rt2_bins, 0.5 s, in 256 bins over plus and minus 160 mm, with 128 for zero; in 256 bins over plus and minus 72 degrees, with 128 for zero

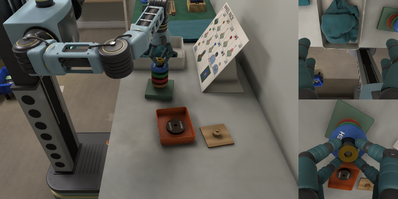R 473 -16 178, 0 0 -100, 94 34 0, 19, tips 18 -17 131, 19 18 131, -19 18 131, -19 -18 131. L 479 233 397, 0 0 -100, 0 -100 0, 112, tips 19 66 131, 19 -66 131, -19 -66 131, -19 66 131. Base. Camera 456 -877 716, -3 75 -66, 100 1 -3

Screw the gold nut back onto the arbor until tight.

0 129 128 129 128 128 172 211 128 128 128 128 128 128 128 128 128 128 128 128 128 128 128 128 128 128 0 128 128 128 128 128 128 128 128 128 128 128 128 128 128 128
